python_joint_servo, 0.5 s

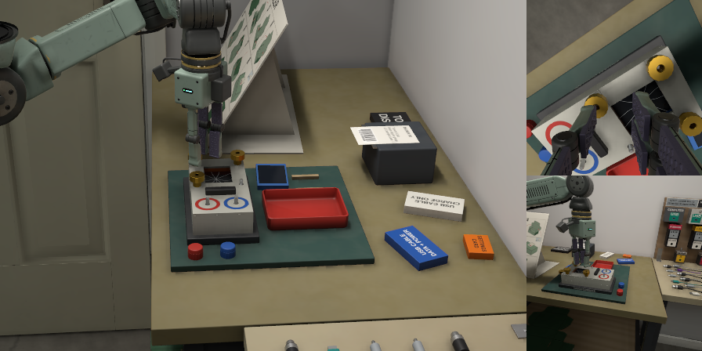R joints -8 107 69 110 67 103 128, 491 -328 123, 0 0 -100, 83 55 0, 32. Torso joints 542. Camera -84 -1502 767, 45 76 -47, 87 -50 2
arm.servo_j([-0.135, 1.864, 1.210, 1.919, 1.161, 1.791, 2.241])
arm.gripper.move(0.032)
torso.move(0.542)

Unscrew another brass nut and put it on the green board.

arm.servo_j([-0.080, 1.824, 1.205, 1.934, 1.195, 1.810, 2.683])
